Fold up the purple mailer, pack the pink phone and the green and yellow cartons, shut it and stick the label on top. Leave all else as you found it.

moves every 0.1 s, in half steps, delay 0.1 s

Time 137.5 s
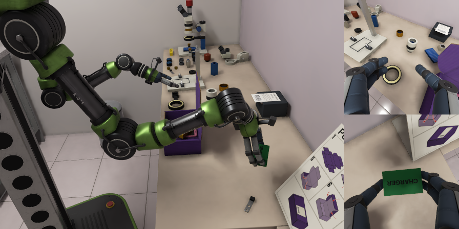C533 R556654418535593486463500407071t500458645i512545647m488545647e448628415 L486645541571558541550500413059t500539645i512463647m488463647e356637517

B469563459
B469563459
B469561459
B471557462
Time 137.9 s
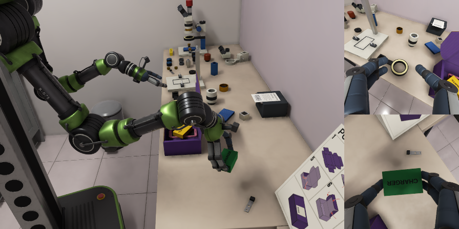C533 R528654414533593482452500412071t500458645i512545647m488545647e420628424 L472645544575558532540500408059t500539645i512463647m488463647e341637536

B473552465
B477546470
B480538474
B485529480
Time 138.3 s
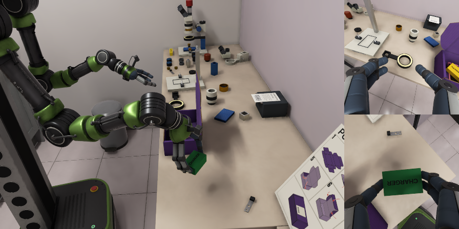C533 R503654414531593478443500418071t500458645i512545647m488545647e397628434 L461645549578558524530500405059t500539645i512463647m488463647e330637554

B489520486
B495510494
hold
hold
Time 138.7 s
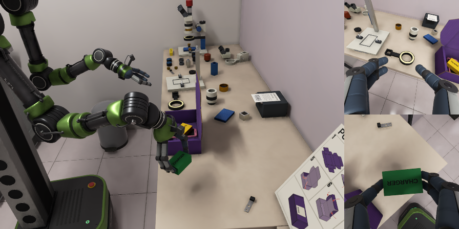C533 R493653415530593477440500420071t500458645i512545647m488545647e388628439 L457645551579558521526500403059t500539645i512463647m488463647e326637562

hold
hold
hold
hold
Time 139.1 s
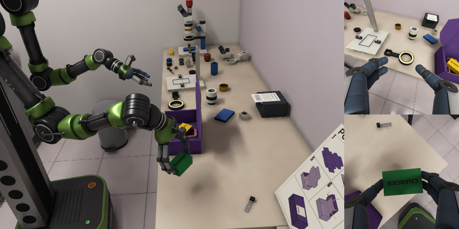C533 R494654414530593477440500420071t500458645i512545647m488545647e388628439 L457645550579558521526500403059t500539645i512463647m488463647e326637561

hold
hold
hold
hold
